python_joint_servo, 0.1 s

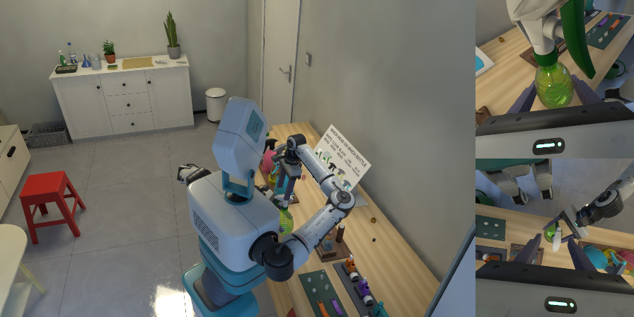R joints 98 -3 -74 79 -79 101 -75, 380 105 263, -10 10 -99, 34 94 6, 70. L joints 16 60 -42 124 -106 38 -26, 405 100 55, 34 -72 -60, -91 -42 -1, 85. Torso joints 380. Base. Camera -428 -734 1239, 46 68 -57, 82 -57 -2
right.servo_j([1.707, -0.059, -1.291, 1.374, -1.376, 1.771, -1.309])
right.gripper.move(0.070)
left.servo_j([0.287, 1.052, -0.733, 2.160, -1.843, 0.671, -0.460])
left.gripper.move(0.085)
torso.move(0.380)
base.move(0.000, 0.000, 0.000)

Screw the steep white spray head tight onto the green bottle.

right.servo_j([1.776, -0.132, -1.403, 1.283, -1.395, 1.756, -1.401])
left.servo_j([0.287, 1.050, -0.734, 2.157, -1.841, 0.672, -0.461])
left.gripper.move(0.080)
